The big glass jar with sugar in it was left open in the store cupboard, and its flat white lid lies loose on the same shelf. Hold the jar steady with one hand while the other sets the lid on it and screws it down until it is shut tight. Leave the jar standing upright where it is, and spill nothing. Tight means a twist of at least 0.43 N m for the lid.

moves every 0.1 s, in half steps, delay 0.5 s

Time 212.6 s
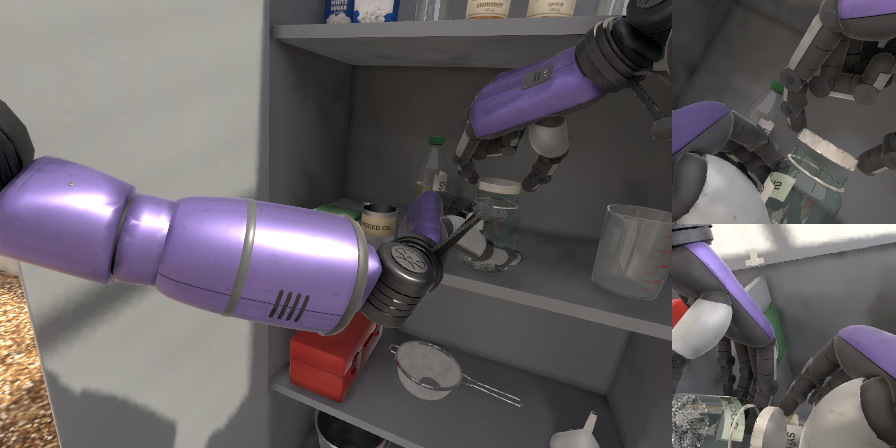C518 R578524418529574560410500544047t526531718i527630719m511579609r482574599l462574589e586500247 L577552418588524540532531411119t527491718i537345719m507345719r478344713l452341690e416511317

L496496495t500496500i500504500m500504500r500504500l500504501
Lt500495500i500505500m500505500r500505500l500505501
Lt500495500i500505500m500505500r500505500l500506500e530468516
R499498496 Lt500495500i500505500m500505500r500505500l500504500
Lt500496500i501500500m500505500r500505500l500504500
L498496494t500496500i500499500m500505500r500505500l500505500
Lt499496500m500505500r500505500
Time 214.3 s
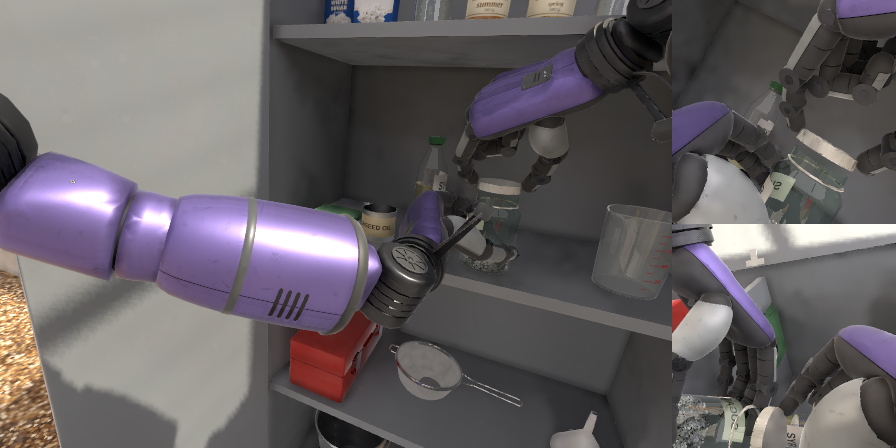C518 R578525418529574560410500544047t526531718i527630719m511579609r482574599l462574589e586500247 L577551418588524540532531411097t526478718i537350719m507360720r478362713l452359691e416510318

R499500496 Li500516499
hold
hold
R499498496
hold
hold
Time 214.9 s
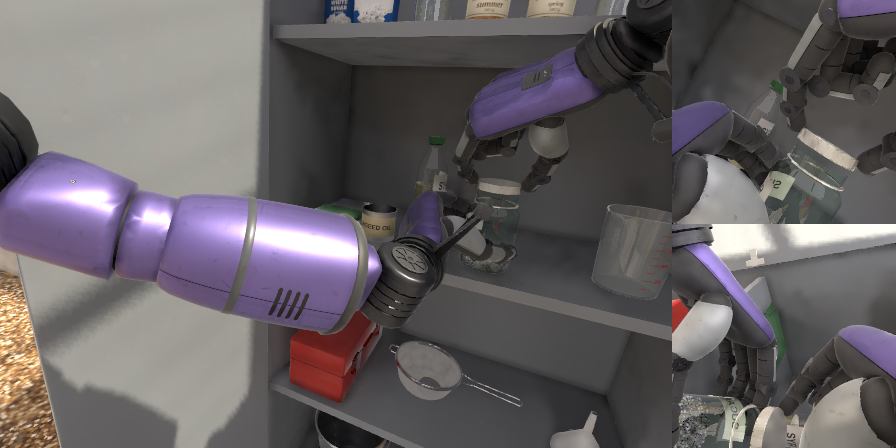C518 R578525418529574560410500544047t526531718i527630719m511579609r482574599l462574589e586500247 L577552418588524540532531410092t526475717i537352719m507360719r478361713l452358691e416510319

R499498498
R499500496
hold
hold
R499498496
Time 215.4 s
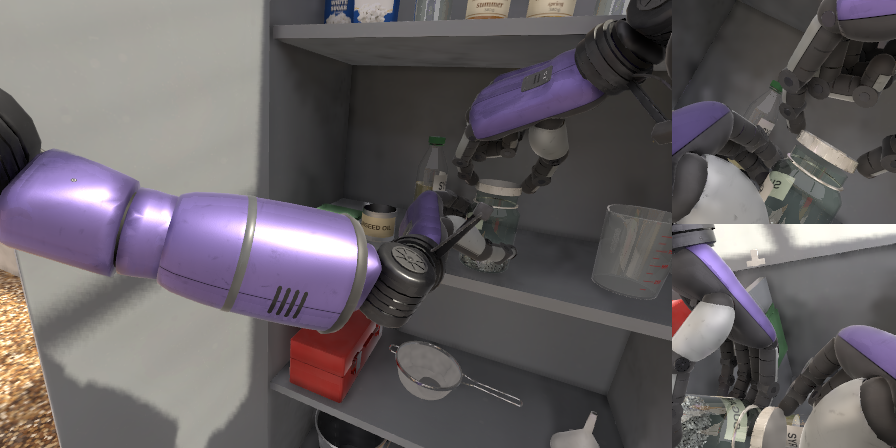C518 R578525417529574560410500544047t526531718i527630719m511579609r482574599l462574589e586500247 L577552418588524540532531410092t526475717i537353719m507360719r478363713l452359691e416510319

hold
hold
R499498498
hold
hold
hold
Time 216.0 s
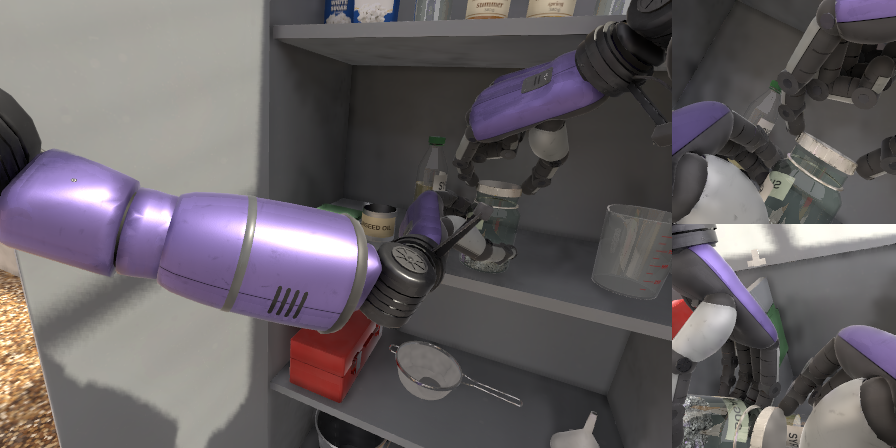C518 R578526417529574560410500544047t526531718i527630719m511579609r482574599l462574589e586500246 L577552418588524540532531410092t526475717i537353719m507360719r478363713l452359691e416510319

R499498498
R498502501
R498504499
R498504499
R499504496
R499506496
R499506496
R499506498
R499506496
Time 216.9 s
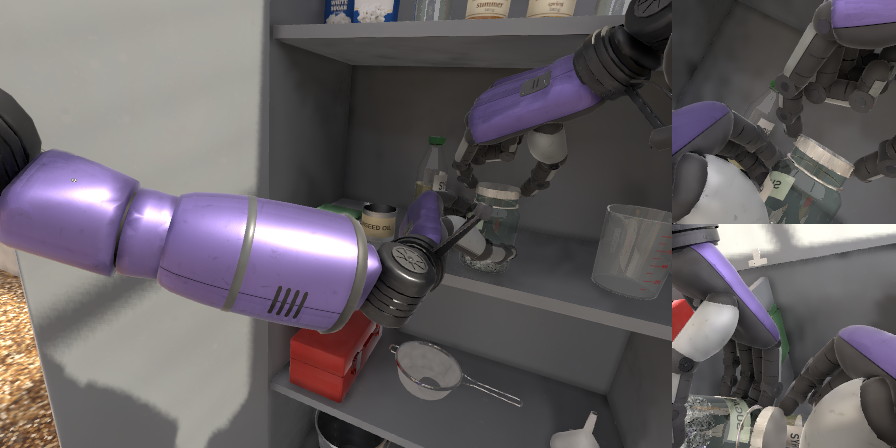C518 R578527417529574560410500544047t526531718i527630719m511579609r482574599l462574589e585501247 L577552418588524540532531410092t526475717i537353719m507360719r478363713l452359691e416510319

R499496496
R499496496
hold
hold
hold
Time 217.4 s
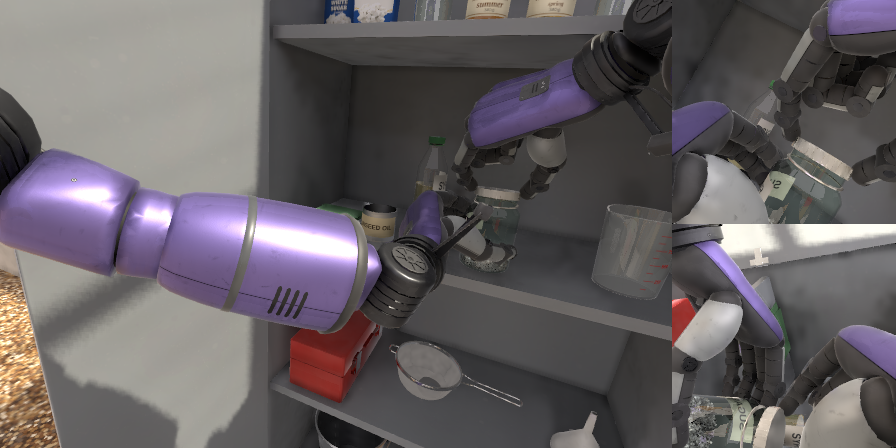C518 R578528418529574561410500544047t525531718i526630719m511579609r482574599l462574589e585501246 L577552418588524540532531411092t526475717i537352719m507360719r478363713l452359691e416510319

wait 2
R499498496
hold
R499498496
R499500496
R499502496
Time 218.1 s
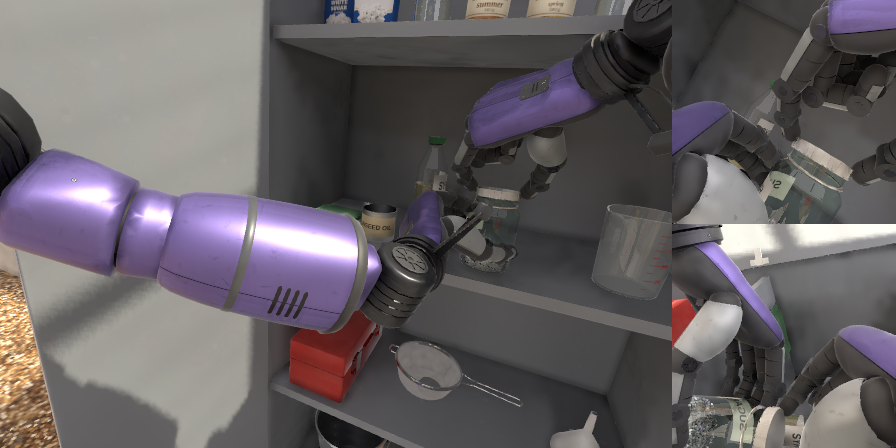C518 R578528417529574560410500544047t525531718i527630719m511579609r482574599l461574589e585501246 L577552418588524540532531411092t526475717i537353719m507360719r478363713l452359691e416510319

R499502498
R499502498
R499502498
R499502498
R499504498
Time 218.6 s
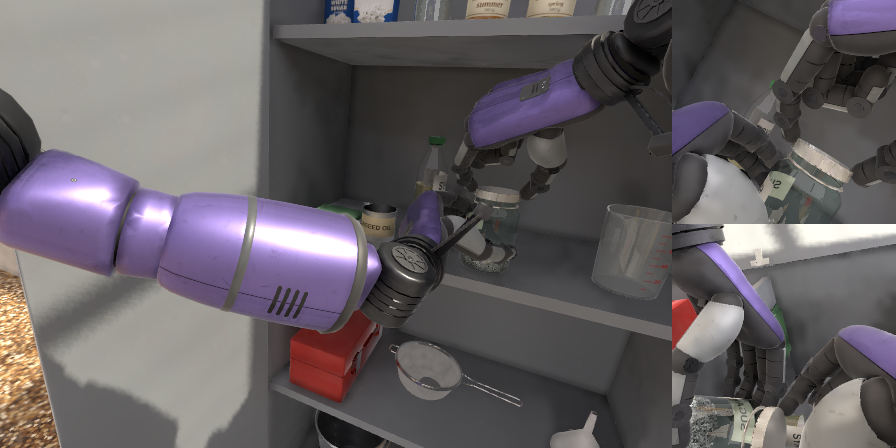C518 R578528417529574560410500544047t526531718i527630719m511579609r482574599l462574589e585501246 L577552418588524540532531410092t526475717i537353719m507360719r478363713l452359691e416510319

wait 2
R498502499500510500500t503530494i503471494r500501499
R496502501500522500500t503531494i503470494
R491504505499536498500
R487504506499548498500t504531494
R488504508499554498500 Li499516500m501511499
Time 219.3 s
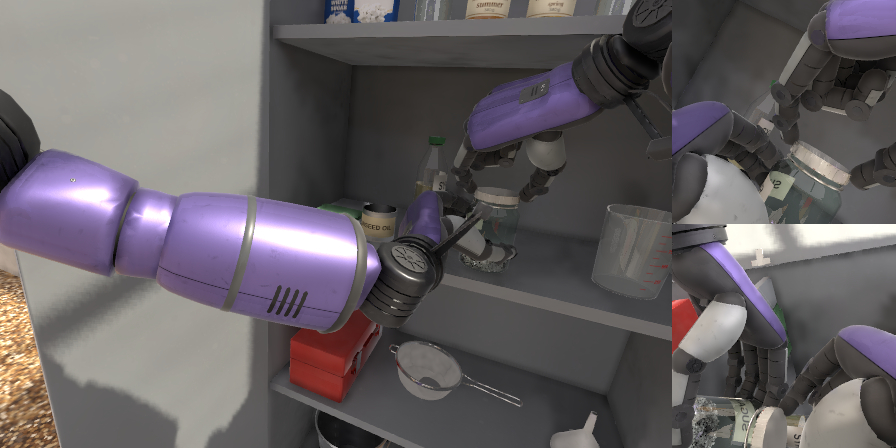C518 R578529417529574561410500544047t526531718i527630719m511579609r482574599l462574589e585502245 L577552418588525540532531410092t526475717i537352719m507360719r478363713l452359691e416510319

R488504510501556498500e407532552
R490504509501556496500e415518558
R490504509501556496500e452488564
R493504510500556494500e481462570
R497504511500556494500e475454580
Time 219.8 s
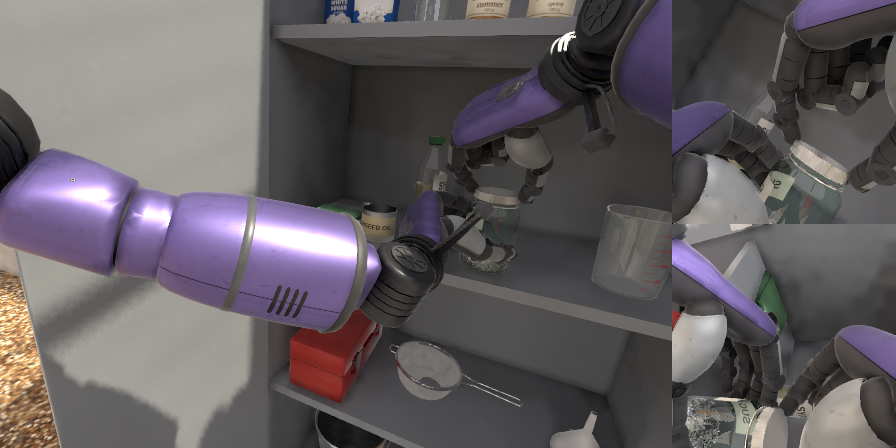C518 R577529417545575548427500568047t525532718i526630719m511579609r482575598l462574589e579506246 L577552418588525540532531410092t526475717i537352719m507360719r478363713l452359691e416510319

R497502511501554496500e446462586
R499502511499554498500e424464591
R499504511499554498500e415454595
R501504510499552496500 L497496497
R499504504499532496500
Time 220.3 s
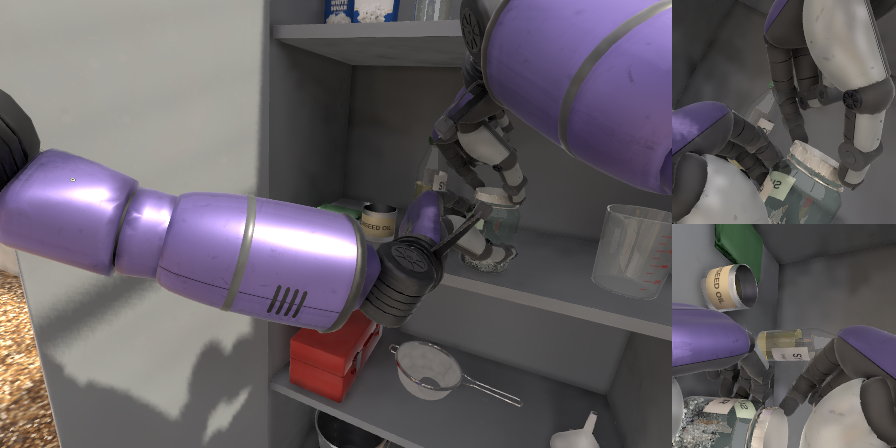C518 R576529419564575518472500596047t525532718i526630719m511579609r482575598l462574589e564509258 L577552418588525540531531410092t526475717i536352720m507360720r478363713l452359691e416510319

R499504498501510496500
hold
R502502491
R499498496500500500500 L496496495
R498498499
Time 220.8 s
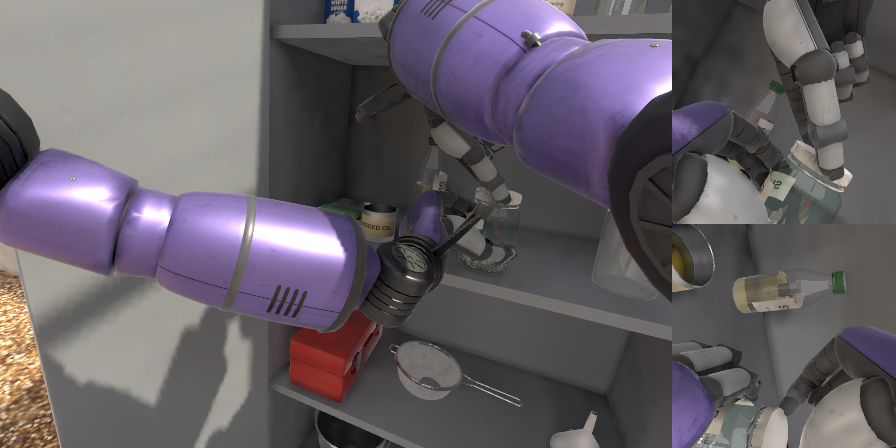C518 R576529421564575484523501597047t525532718i526630719m511579609r482575598l462574589e546499280 L577551418588525540531531410092t526475717i537353720m507361720r478363713l452359691e416510319

hold
hold
R498496494
hold
hold
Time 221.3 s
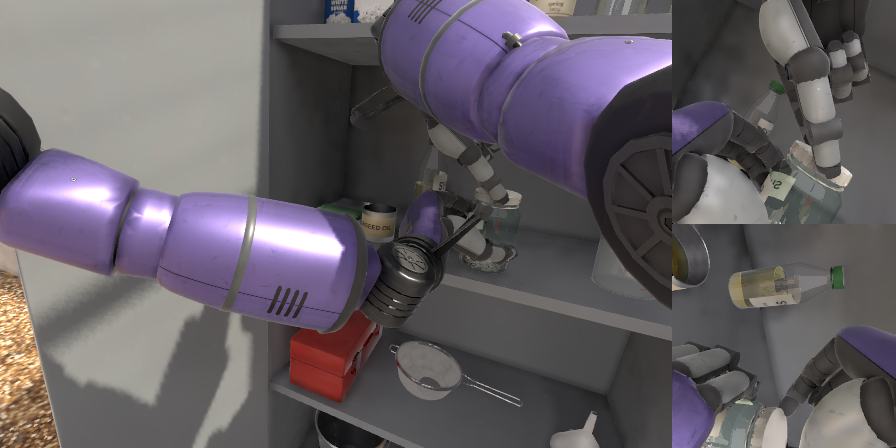C518 R576529421565574484524500597046t526532718i526630719m511579609r482575598l462574589e544498281 L577551418588525540532531410092t526475717i537353720m507361720r478363713l452359691e416510319

R499498498
hold
R499500496t502516498i502484498r501500499l499500500
R501502496500498500500t501500500i500500501r501500500
R503504495t500498500i500501500
Rt500497500i500502500
R503504495500484500500t500497500i500502499
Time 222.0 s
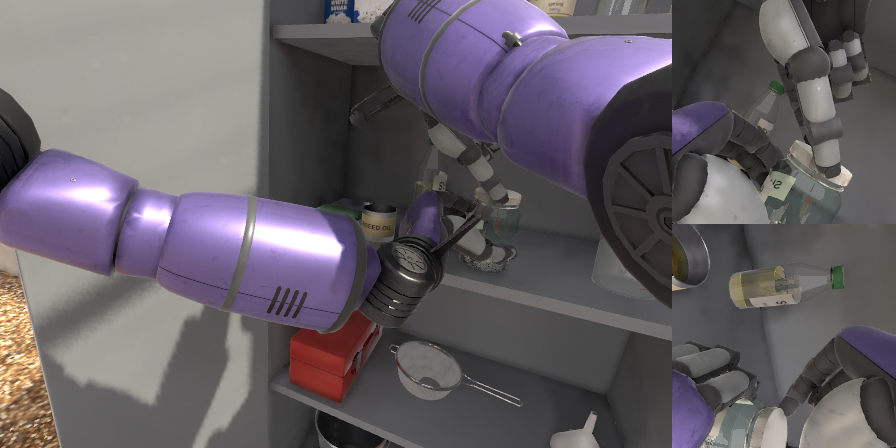C518 R576529420565574484524500597046t526532718i526630719m511579609r482575598l462574589e544498282 L577551418588524540532531410092t526475717i537353720m507361720r478363713l452359691e416510319

R505506490500456500500t500493500i500506500m500499505r500499503l501498503
R508506483501436502500t500495500i501506500m500499510r500494506l500499505
R510502478501430502500t500498500i501502500m500499510r500497510l501497509
R508496483501432504500t500501500i500499500m500500510r500499506l501499504
R506496486499436504500t500502500m500499509r499499504l503496506
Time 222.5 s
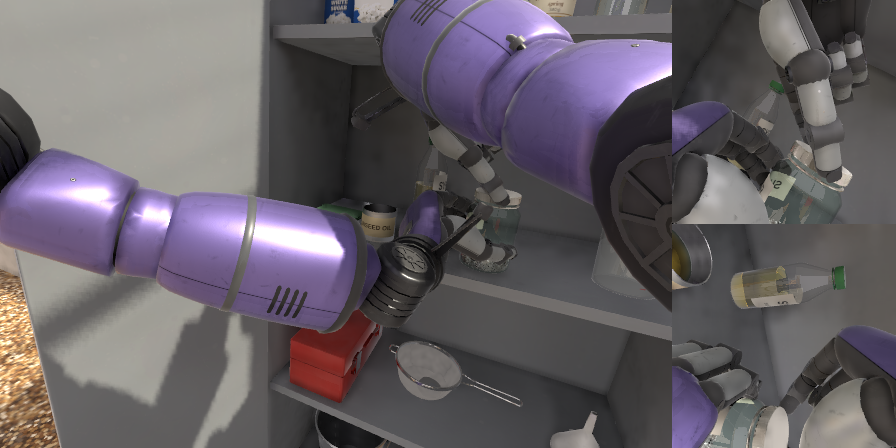C518 R576530420565574485522500598051t526529718i526634720m511579609r484575598l460574589e544498281 L577552418588525540532531410092t526475717i536353720m507361720r478363713l452359691e416510319

R509494487500440506500m500499507r499499504l502498505
R509496487500444506500m500499504l501498505
R511494488500448506500m500500502r500500504l500500503
R512494490500450506500r500500503
R512494492498452509500r500501503
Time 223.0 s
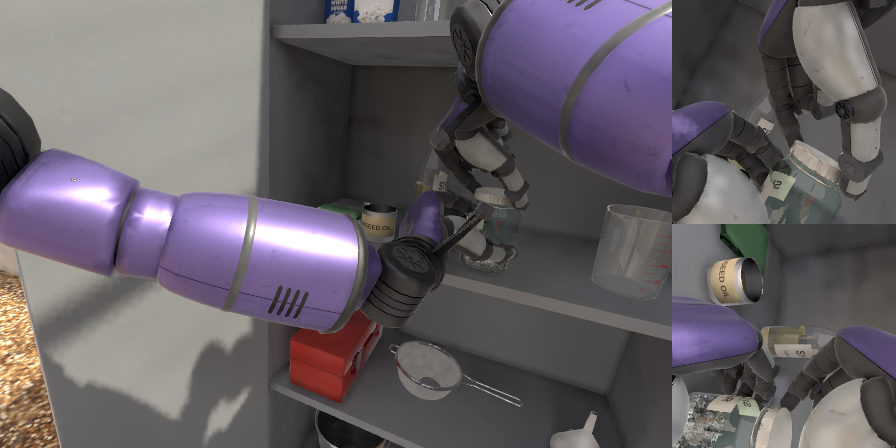C518 R577531419564573525463501593057t526525718i526638720m511577624r484571608l461571597e566507259 L577552418588525540532531410092t526475717i536353720m507361720r478363713l452359691e416510319

R512496492498452507500l501500501
R511492495500464506500
R505492496500484506500
hold
hold
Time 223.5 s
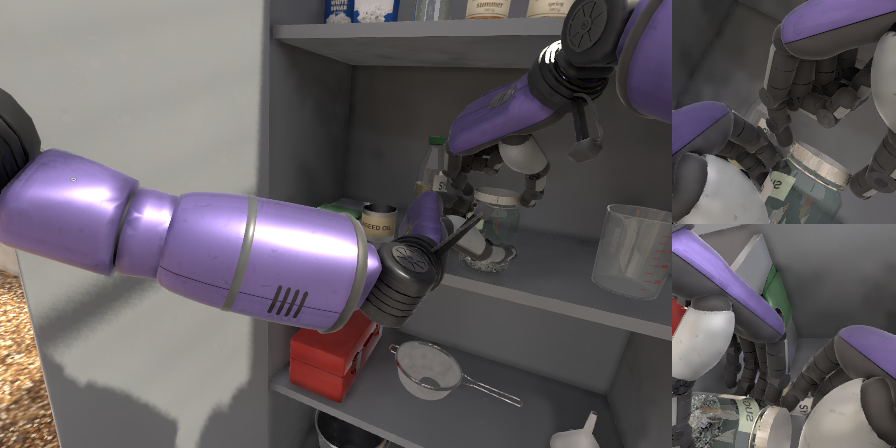C518 R577531418544573553421503562056t526525718i526638720m511576630r483570614l462568604e590497245 L577552418588525540532531410092t526475717i536353720m507361720r478363713l452359691e416510319

hold
R499498498
Rt500504500i500495500
Rt500505500
Rt500505500i500494500
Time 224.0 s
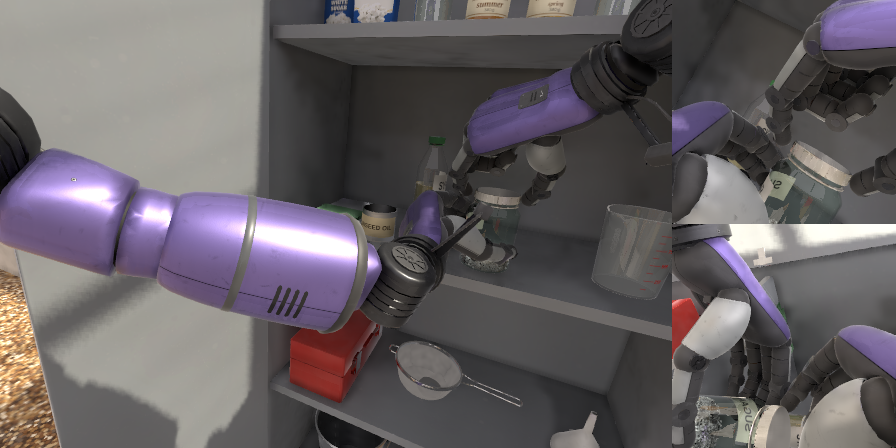C518 R578531418529574561410500543056t526525718i526638720m511576630r483570615l463568604e597490243 L577552418588525540532531410092t526475717i536353720m507361720r478363713l452359691e416510319

Rt500499500i500494500
R498498499500502500500i500494500
Rt501511499i501490499m500500498r500500498l500501498
R498498499500506500500t501525496i502481496m500499494r500500495l501500495
R496498499499522498500t502534494i503472494r500500495l501501495
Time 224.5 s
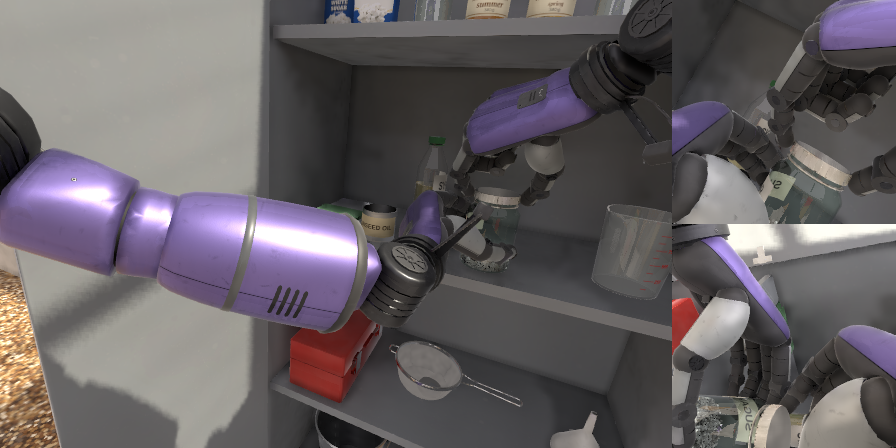C518 R578531418529574560410500544051t526528718i526634720m511576630r483570615l463568604e597490244 L577552418588525540532531410092t526475717i536353720m507361720r478363713l452359691e416510319

R490498501499540498500t502532494i503472494m500500494r500500495l501501496
R487498504501548498500t502532494i503469493m500500494r500501495l501501496
R485498506501550498500m500500495r500501495l501501496
R488498508501552498500t503532494m500500495r499501495l500501496
R490496507501554496500m500500495r499501495l500501496
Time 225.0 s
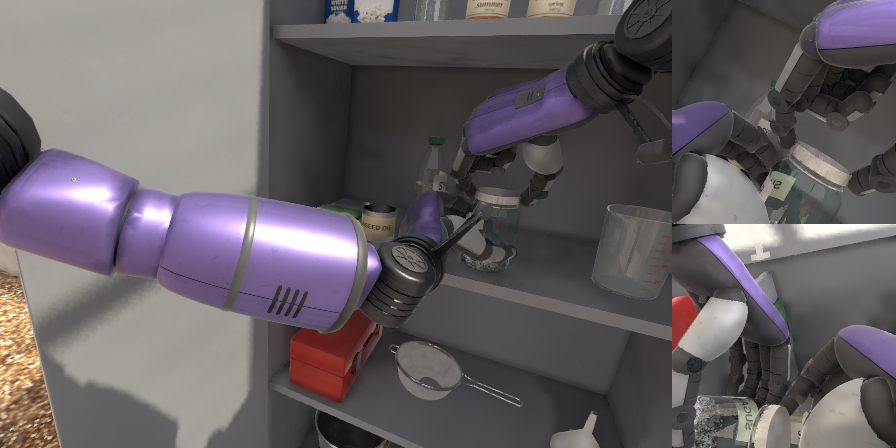C518 R578531418532575558412500548047t526530717i526630719m511576625r483570612l463569601e596491244 L577552418588525540532531410092t526475717i536353720m507361720r478363713l452359691e416510319

R490496507502556493500m500500495r499501495l500501496
R490496509502558493500m500501496r500501496l500501496
R493496510500558494500m500502497r500502497l500501497
R493498510500558494500
R495498510500558494500m500502498r499503499l500501499
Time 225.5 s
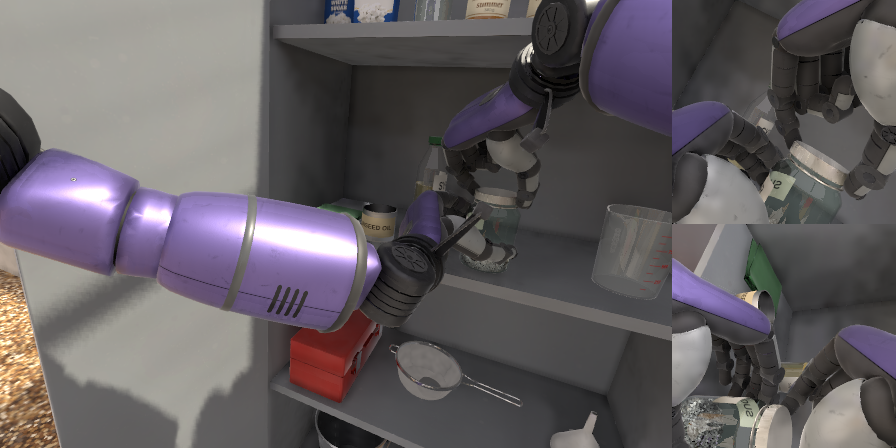C518 R578531419551576540439499579046t525530717i525630719m511576617r483571605l463571595e585500249 L577552418588525540532531410092t526475717i536353720m507361720r478363713l452359691e416510319

R496498509500556494500
R498498507498544494500
R496496501500522494500
R497496497
hold
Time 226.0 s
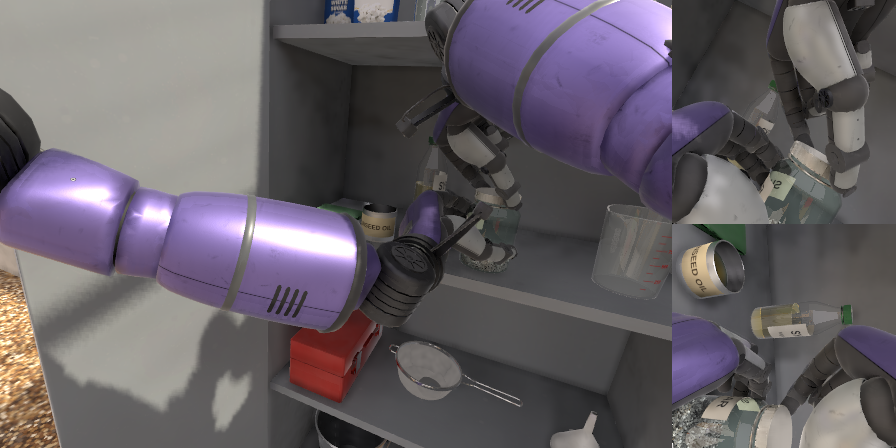C518 R578532420565576504494500600047t526531717i525630719m511578611r483573599l462572589e560504266 L577552418588525540531531410092t526475717i536353720m507361720r478363713l452359691e416510319

hold
hold
hold
R498494499
hold
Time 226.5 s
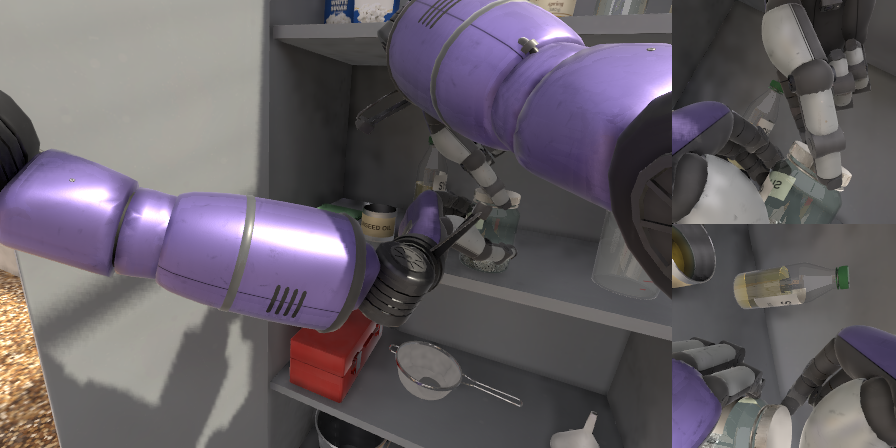C518 R578531420565574486521500598048t526530718i525630719m511579609r482575598l461573589e546499280 L577552418588525540531531410092t526475717i536353720m507361720r478363713l452359691e416510319

hold
Rt500518498i502483498
Rt500502500i500498500
R498494499500498500500t500499500i500501500
R498496499500492500500t500498500i500502500
R498496492500466500500t500497500i500503500
R499498484500438500500t499495500i500506500m500499504r500499503l500499503
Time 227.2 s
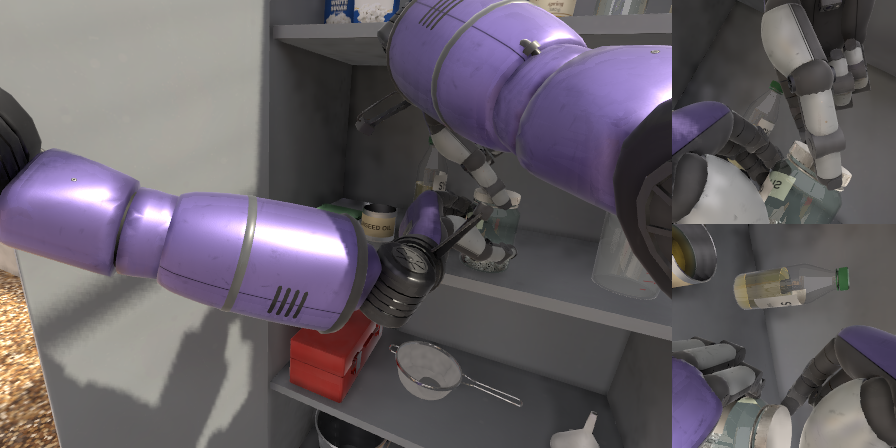C518 R578531421566574486521500598048t527530718i525630719m511579609r482575598l461573589e546499279 L577552418588524540532531411092t526475717i536353720m507361720r478363713l452359691e416510319

R503498476501428502500t499497500i501505500m500497511l501497506e605520416
R508500479501430504500t499499500m500497513r500497510l502495507
R508500485499434504500t500502500m500499512r500498507l501499506
R506500486498440507500m500500508l501500506
R508496485500446506500m500500505r500500504l501501505
R511496486500450508500m500500503l501500503
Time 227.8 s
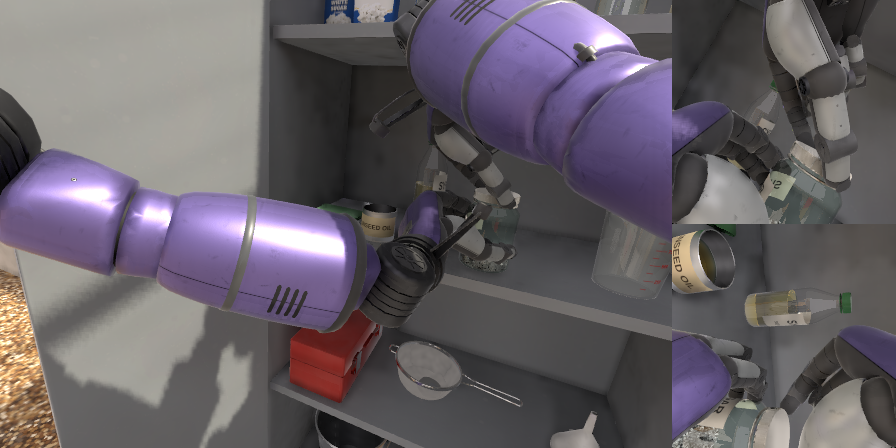C518 R576531421568573502495501600056t527525718i525635719m511579611r482574599l461573590e555504270 L577552418588524540532531410092t526475717i536353720m507361720r478363713l452359691e416510319

R511500488498452507500t500501500r500500504l501500503
R512498492498452507500r500500504l501499502
R512498492498452507500l501499502
R512496492498462507500r500499502 Li499515499m501511497
R507496496500482506500
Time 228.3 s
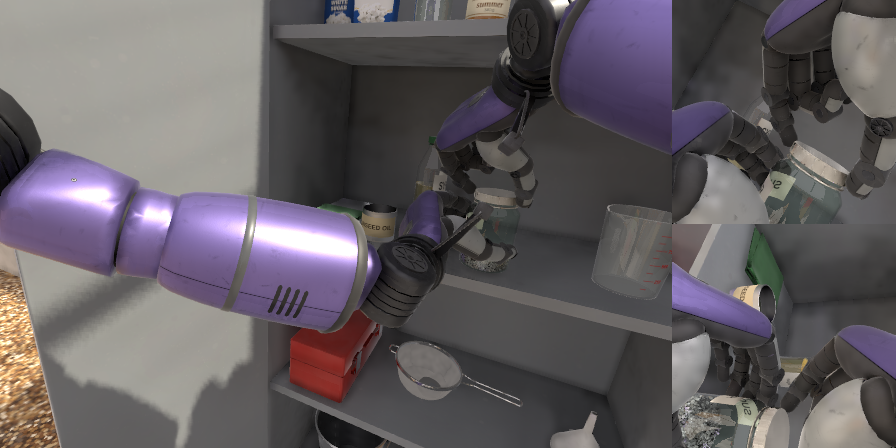C518 R577531419555572541439502579056t526525718i526638719m511576628r483572609l462569600e583501249 L577552418588525540532531410092t526475717i536353720m507361720r478363713l452359691e416510319

Rr500499501
hold
R498498499498502501500
R499498496t500505500i500495500
R498498494
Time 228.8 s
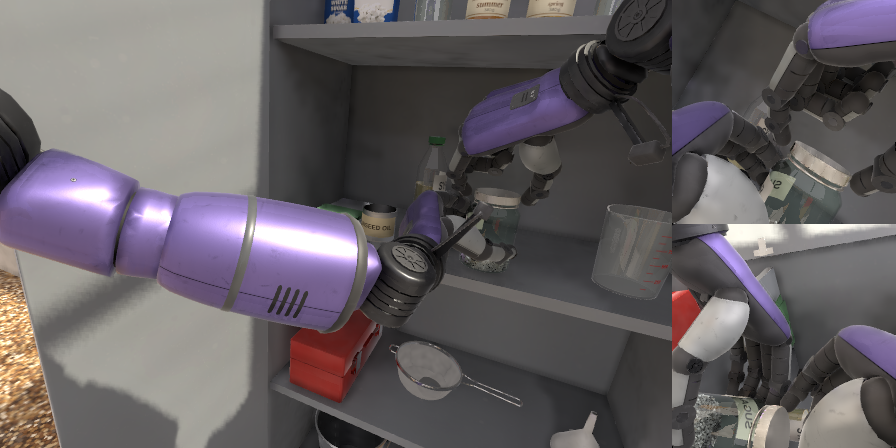C518 R578531418532573560411502545055t527525718i526638719m511576630r483571615l463568604e598489243 L577552418588525540532531410092t526475717i536353720m507361720r478363713l452359691e416510319

R498498494500502500500t499500500i500495500
R496500495t500499500i500495500
R498500494500502500500i500495500
Ri500499500
R498498499500510500500t501511499i501491499m500500498r500500498l500500499
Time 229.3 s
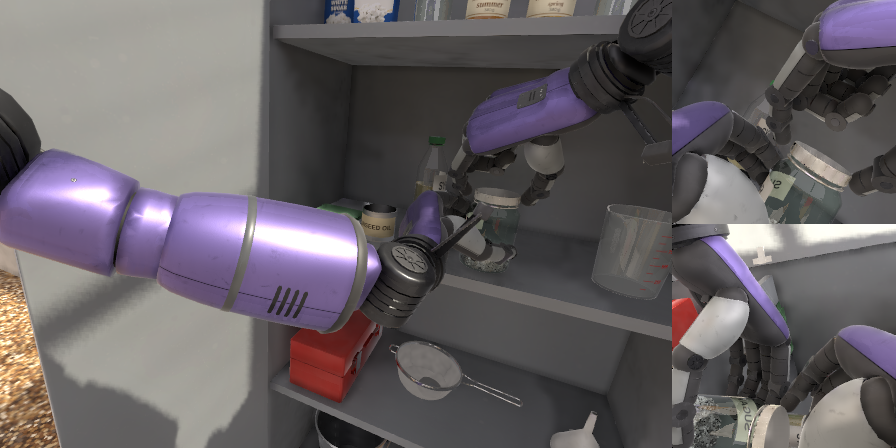C518 R578531419529574560410500543055t527526718i526638719m511576630r483570616l463568604e598488244 L577552418588525540532531410092t526475717i536353719m507361719r478363713l452359691e416510319

R492498500499528498500t501523497i502479496m500500495r500500495l501500496
R488498503499544498500t502532494i503469493m500499494r500500495l501501495
R487498506501550498500t503530495m500500494r500500495l501501496
R487498506501550498500t503532494i504468493m500500494r500501495l501501496e426544546
R487498506501552498500m500500495r500501495l501501496
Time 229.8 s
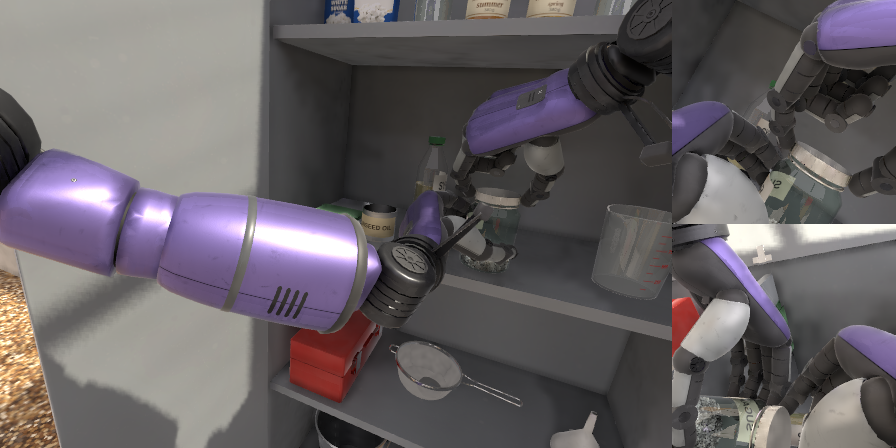C518 R578531418530574560411500545051t526526718i526631720m511576629r483570616l463568604e598489243 L577552418588524540532531410092t526475717i536353719m507361719r478363713l452359691e416510319

R490498507501554496500m500500495r500501495l501501496
R490498509500558494500m500500495r499501495l500501496
R491498511500558494500m500500495r499501495l500501496
R491498511500558494500m500501496r499501496l500501496
R493498510500558494500m500502497r500502497l500501497
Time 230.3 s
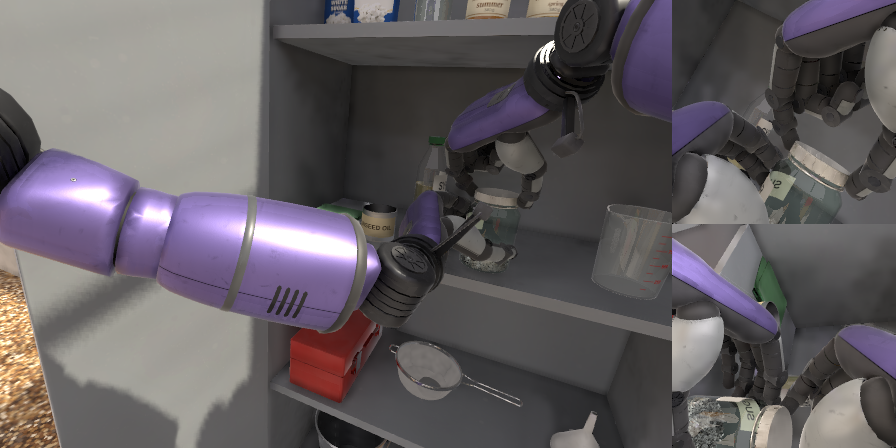C518 R578532419549576544433500575046t526530718i526629719m511576621r483570608l463570598e589497247 L577552418588525540532531410092t526475717i536353719m507361719r478363713l452359691e416510319

R495498510500556494500
R496498509498556492500m500502498r499503499l500501499
R497498505498540494500
Ri504469493r499502499
Lt500473497i500514499
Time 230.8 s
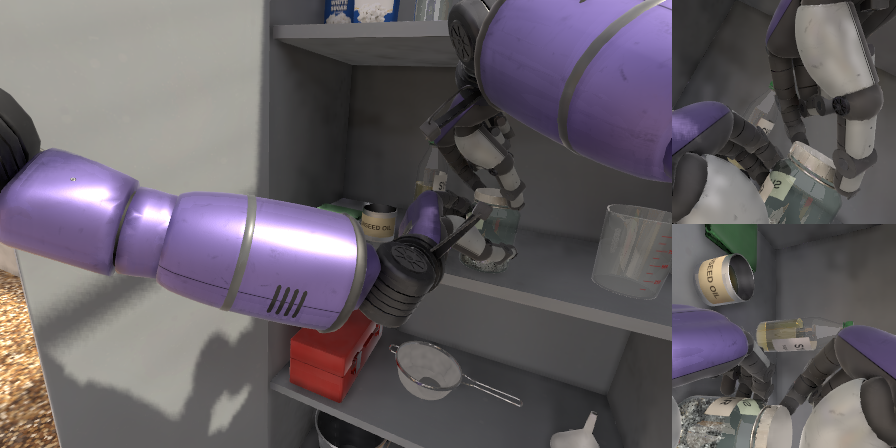C518 R577532420563576512481500598046t526530718i526630719m511576612r483571600l462572591e565504263 L577552418588525540532531410092t526475717i536353719m507361719r478363713l452359691e416510319

hold
R497498497
R496498499499500498500
Rt501520497i502479497
Rt500505500i500495500
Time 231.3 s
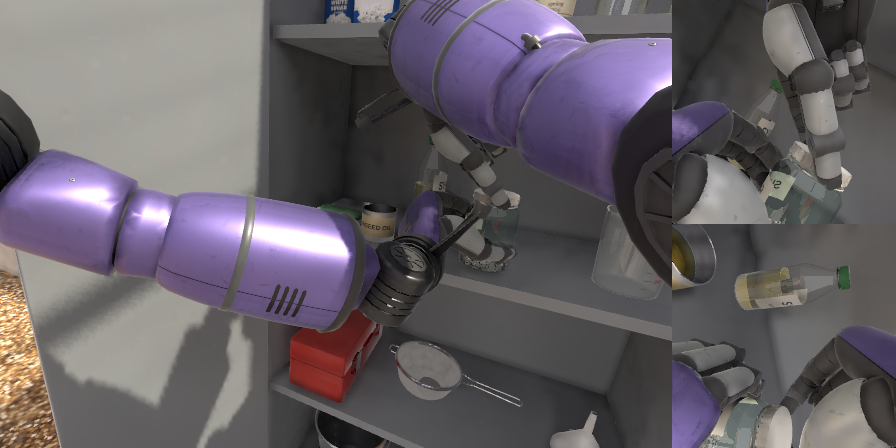C518 R577532421564575485522501598048t526530718i526630719m511579610r482575598l461573589e547498280 L577552418588525540532531410092t527475717i536353719m507361719r478363713l452359691e416510319

R499498496500498500500t500499500i500501500l500500501
Rt500498500i500502500l500500501
R499498496498490501500t501497500i501503500l501500500
R500496492498464501500t501495500i501504500m500499502r500499502l501499501
R500494485500440500500t500496500i500505500m500499509r501496505l501497506
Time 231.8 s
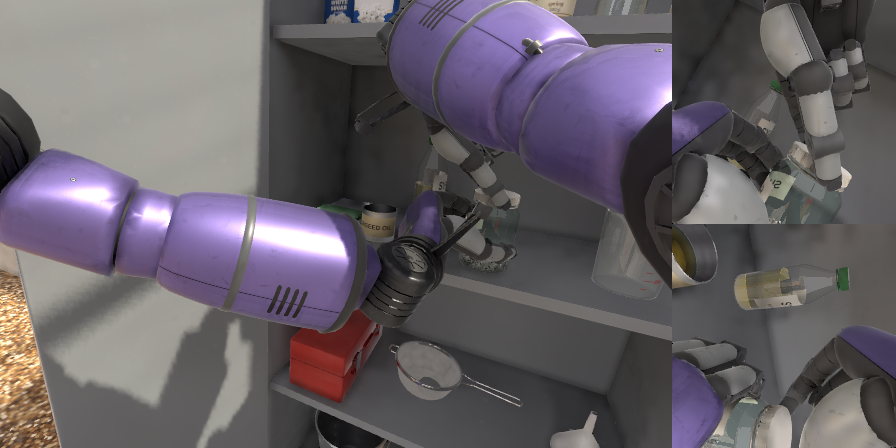C518 R577532420566574486521500598048t526530718i526630719m511579610r482575598l461573589e547499279 L577551418588524540532531410091t526475718i536353719m507361719r478363713l452359691e416510319

R506496477501432502500t500499500m500497513r500497511l501499506e601516419
R508498479501432504500t500501500m500498513r500498509l501499506e609498423
R510498485502434506500m500499510r500499505
R509498487500438506500r500500504l500500503
R511494486500444506500m500501503r500500504l501500503
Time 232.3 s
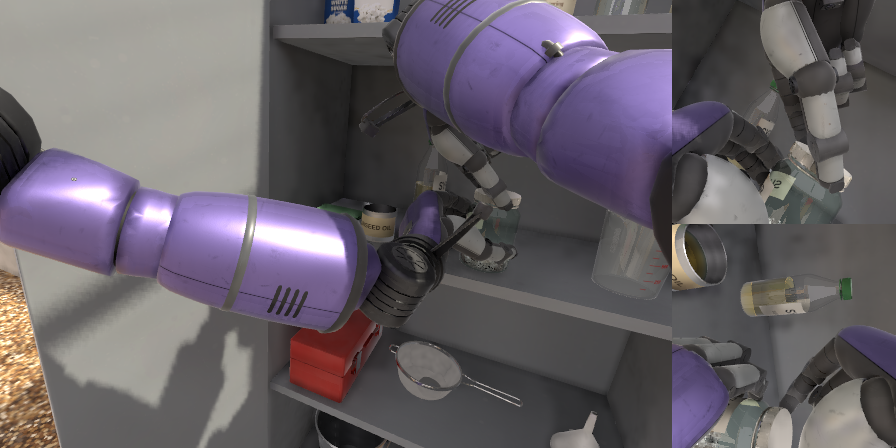C518 R577532421567574494508501600055t527526718i527635720m511579610r482575599l461573590e552501275 L577552418588524540532531410091t526475718i536353719m507361719r478363713l452359691e416510319

R511494488498450507500r500500504l501500503
R512496490498452507500m500500501r500500503l501500503
R512496492498454507500l500499502
R514496492498454507500t499501500l500499502
R513494494500456506500l501499501
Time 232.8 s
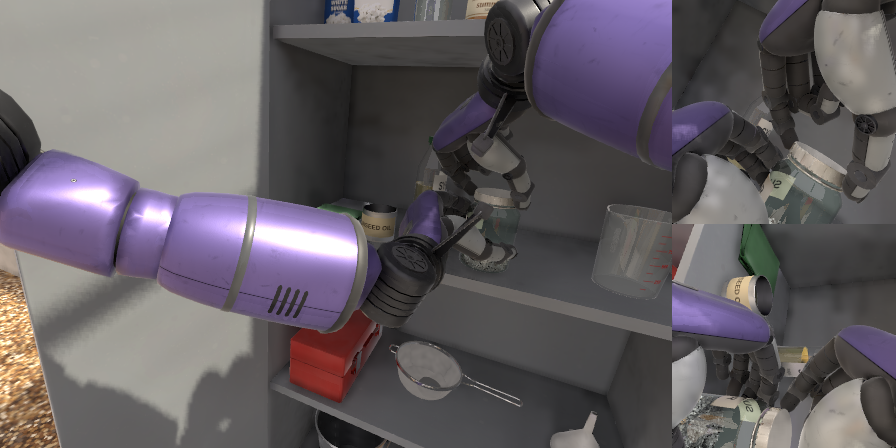C518 R577532419561572532451502587056t527525718i526638720m511576628r483571610l462570598e580502251 L577552418588525540532531410091t526475718i536353719m507361719r478363713l452359691e416510319

R510492497500474506500l501499501
Rl501499501
hold
hold
Rt500504500i500496500
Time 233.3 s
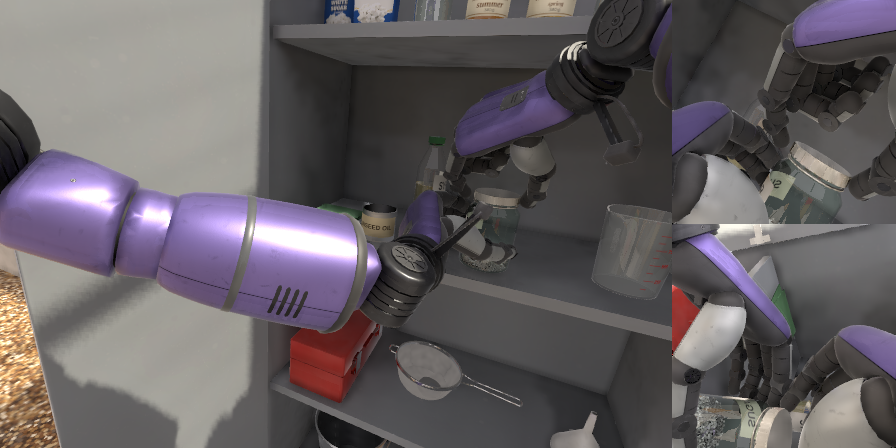C518 R577532418536573557414503551056t527525718i526638720m511576630r483571615l462570602e598490243 L577552418588525540532531410091t526475718i536353719m507361719r478363713l452359691e416510319

R501496496t500505500i500495500
Rt500500499i500495500
R499496496500502500500t500499500i500494500
Ri500494500
R499498496500504500500i500499500
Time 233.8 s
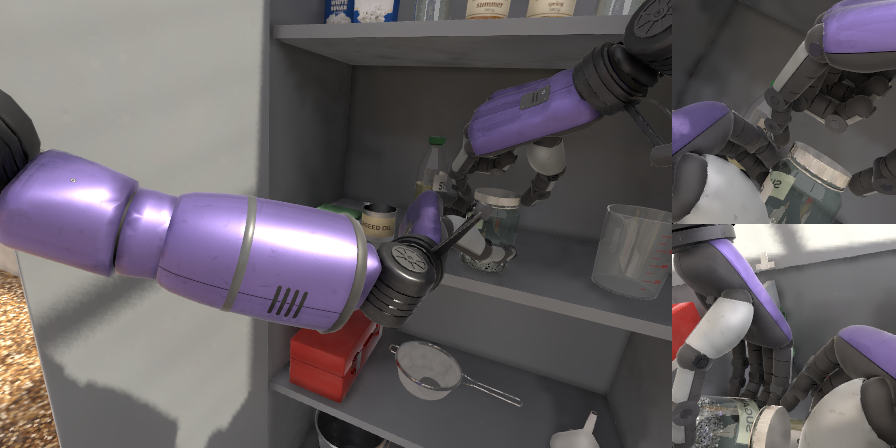C518 R578531418527574561409500540056t526525718i526638720m511576630r483571615l463569604e600487244 L577552418588524540532531410091t526475718i536353719m507361719r478363713l452359691e416510319

R498498499500516500500t501512499i501490498m500500498r500500498l500500499
R494498500500530500500t501524497i502479496m500499494r500500495l501501496
R490498501499536498500t502531495i503470494r500500495l501501496
R490498501501536498500m500500494r500500495l501501496
R490498503501536498500t503531494i504468493m500500494r500501495l501501496
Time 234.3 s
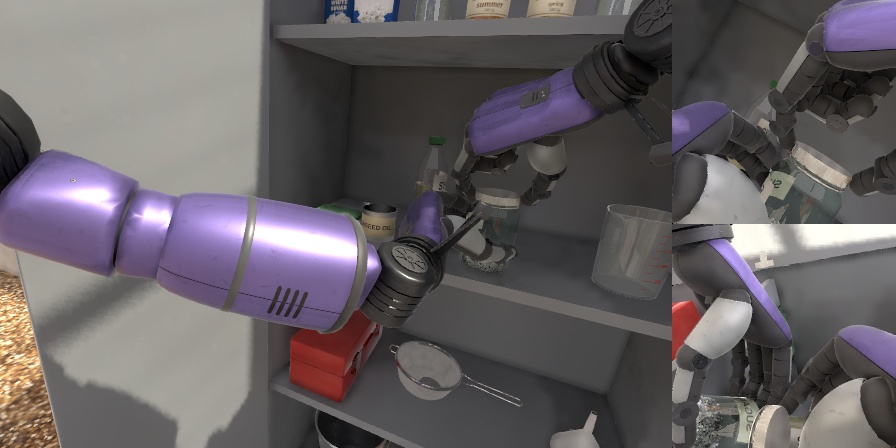C518 R578531418528574561409500541051t526526718i526631720m511576630r483571615l463569604e600487243 L577551418588524540532531410091t526475718i536353719m508361719r478363713l452359691e416510319

R490498503501536498500m500500494r500501495l501501496
R490498503501536498500m500500495r500501495l500501496
R493498504501536496500i503469493m500500495r499501495l500501496
R493498504501536496500m500501495r499501495l500501496
R493498504501538496500
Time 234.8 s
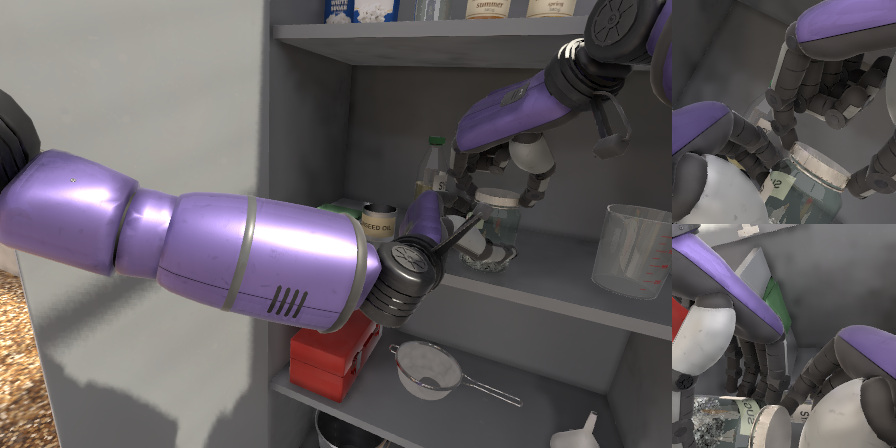C518 R578531418542575551423500563046t526530718i526629719m511575623r483571610l463570599e596491244 L577551418588525540532531410091t526475718i536353719m508361719r478363713l452359691e416510319

R495498504501538496500m500502497r500502497l500501497
R495498506501538496500
R497498503498530494500t506532495m500502498r500502498
R498498501498520494500r499503498
R500498500499516496500
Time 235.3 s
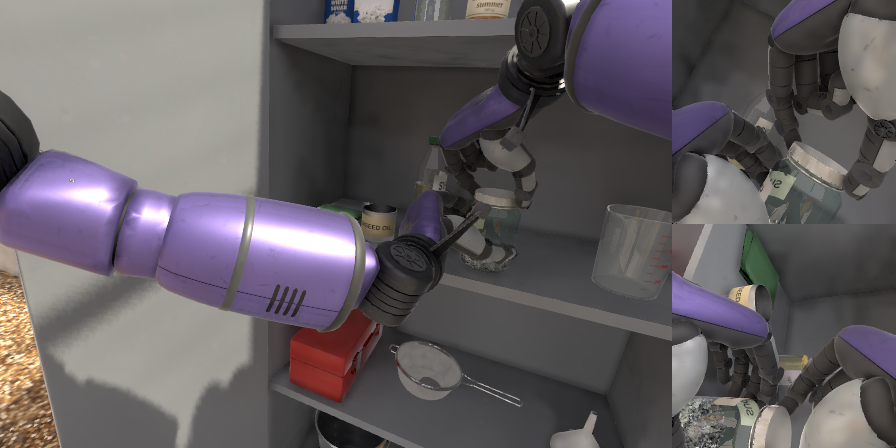C518 R577531419556576535447500585047t525529717i527629719m511576613r483572602l462572592e584499251 L577551418589525539531531410091t526475718i536353719m508360719r478363713l452359691e415510320

R500498500499516498500
R499498496500500500500 L496496495500500500500
Rt507534494i502471494
L496496495
hold
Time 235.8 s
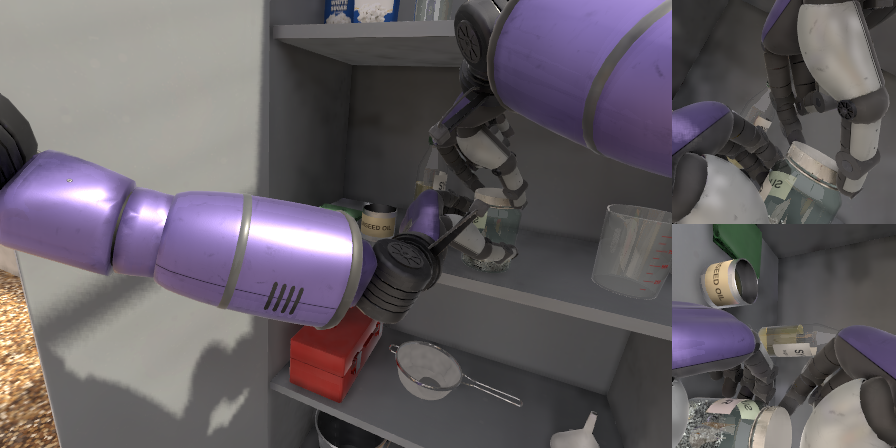C518 R577531419563575519471500596049t524528718i527628719m511579610r483574598l462573589e572503259 L578551418589525537529531409091t526474718i536353719m508360719r478363713l452359691e414511320

hold
R498498499
Le534468511
Le533462522
Le533460526
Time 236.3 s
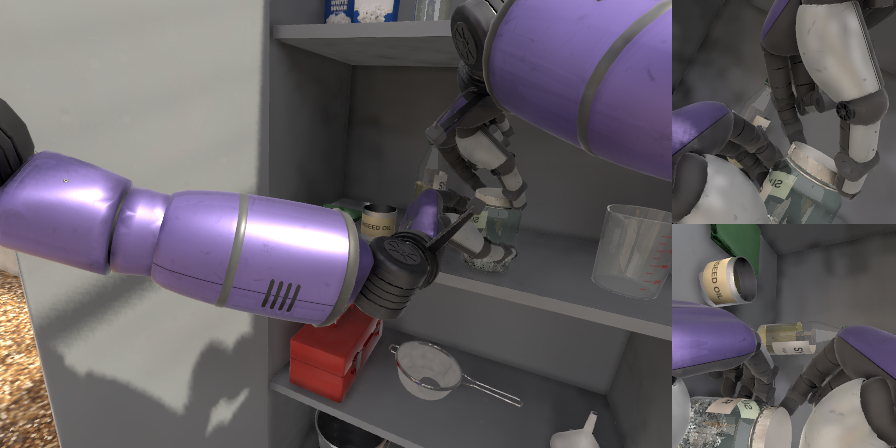C518 R577531419563575519472499596049t525528718i526628719m511579610r482575598l461573589e571503259 L578551418590526536528531409091t525474718i536353719m508361719r478363713l452359691e413511321

Le533460526
Lt503474496e533460526
Le533460522
Le535460519
Le536460517
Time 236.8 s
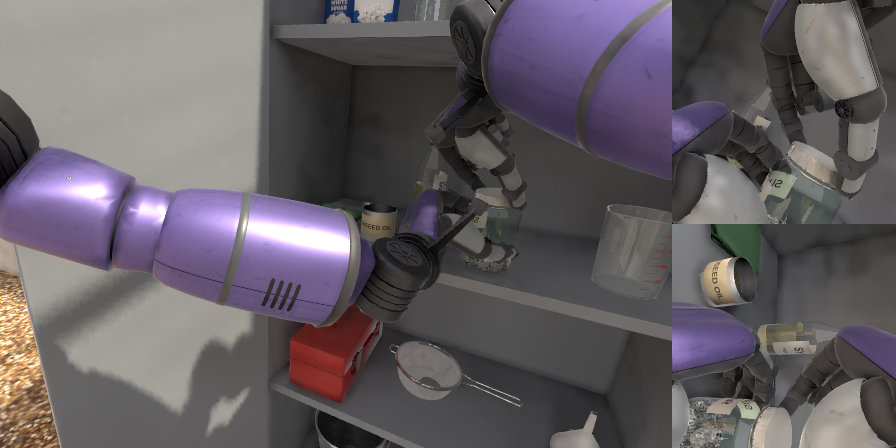C518 R577531419563575519472500596049t525528718i526628719m511579610r482575598l461573589e571503259 L578551418589525537529530409091t525474718i536353719m508360719r478363713l452359691e414510323

Le537462512
Le536462510
Le538462508
Le538464503
Rt506529495i503476495 Lt502478498i500512500m500509499e538466502
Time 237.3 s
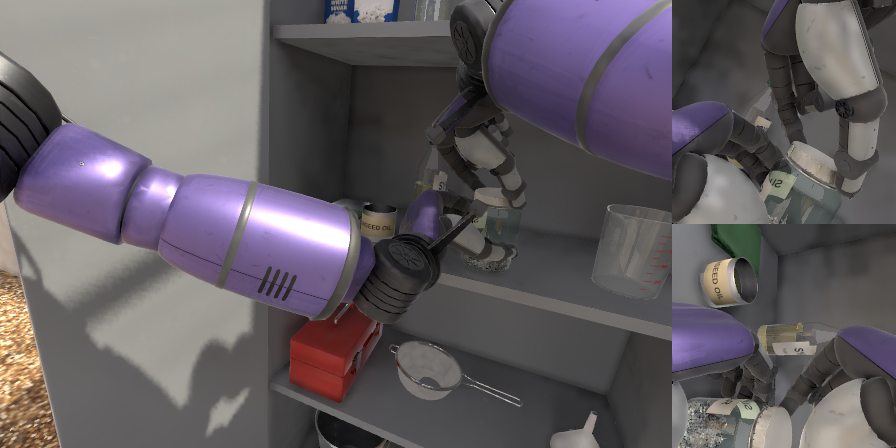C518 R577531419563575519472500596049t525528718i526628719m511579610r482575598l461573589e571503259 L578551418589525537529530409091t526474718i536353719m508360719r478363713l452359691e414505330

Rt502512499i501490499 Lt501491499i500505500m500504500
Rt500499500i500501500l500500501 Lt500501500i500499500m500499500r500499500l500499500
Rt500498500i500502500l500500501 L497496497t500502500i500498500m500498500r500498500l500498500
R499496498t500497500i500502500l501500500 Lt500503500i500497500m500497500r500496500l500496500
Rt500497500i500503500l501500500 Lt500503500i500497500m500496500r500495500l500495500
